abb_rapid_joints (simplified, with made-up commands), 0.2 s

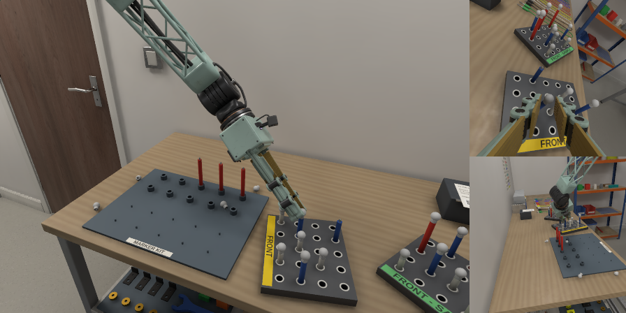R joints 0 44 97 -77 44 95, 959 -231 104, 34 -68 -65, -63 -68 38, 28. Torso joints 77. Base. Camera 639 -701 547, 30 82 -48, 94 -33 1
MoveAbsJ [0.1,44.0,96.8,-77.3,44.0,95.2], v10, fine, tool0;
g_MoveTo 27.8;
Set_torso [76.6];
Set_base [0.0,0.0,0.0];

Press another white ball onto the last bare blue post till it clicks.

MoveAbsJ [0.0,43.9,96.8,-77.2,44.1,95.1], v10, fine, tool0;
Set_base [0.0,-0.1,0.0];
